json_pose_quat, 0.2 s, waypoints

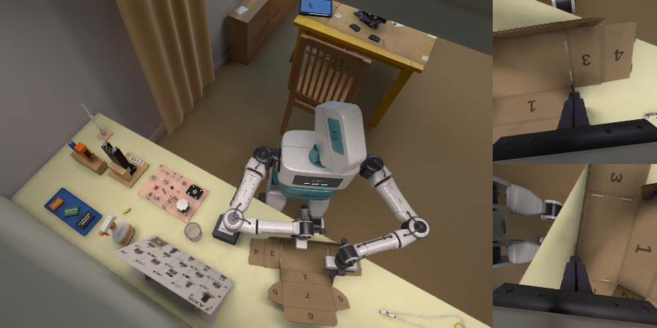R 334 -45 775, -7 0 -100, 100 -2 -7, 2. L 482 124 765, 19 0 -98, 1 100 0, 2. Base. Camera 699 -278 2233, -46 -3 -89, -8 100 1
{"right": {"position": [0.334, -0.045, 0.775], "rotation": [0.024, -0.713, -0.700, 0.026], "gripper": 0.002}, "left": {"position": [0.482, 0.124, 0.765], "rotation": [0.093, 0.007, 0.996, 0.000], "gripper": 0.002}, "base": [0.000, 0.000, 0.000]}

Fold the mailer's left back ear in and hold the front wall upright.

{"right": {"position": [0.332, -0.046, 0.773], "rotation": [0.030, -0.714, -0.699, 0.026], "gripper": 0.000}, "left": {"position": [0.453, 0.126, 0.760], "rotation": [0.413, 0.010, 0.911, -0.003], "gripper": 0.000}}
